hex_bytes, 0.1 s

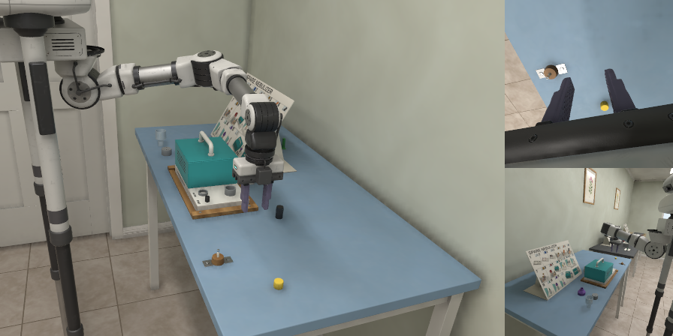R 42 516 935, 0 100 1, 93 0 36, 42. Base. Camera 1490, 3 41 91, 100 -7 0

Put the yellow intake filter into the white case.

70B7FC8AD8008008009DB800800800
